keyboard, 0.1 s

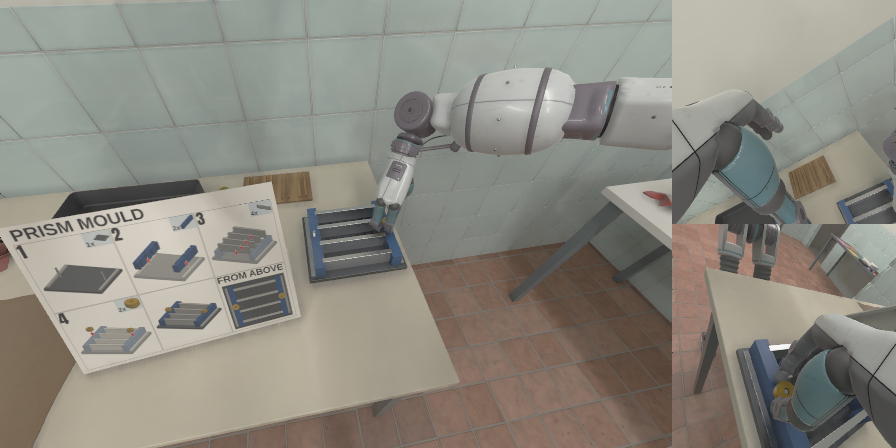R 135 501 447, 1 100 0, -55 0 -84, 18, tips 21 36 153, 31 75 154, 6 75 154. L -36 -13 463, 0 100 0, 20 0 -98, 119, tips 22 14 152, 30 -130 154, 6 -130 154. Base. Head -11 49. Camera 575, 0 75 66, 100 0 0

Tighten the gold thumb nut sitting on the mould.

R> s1 e7 x15
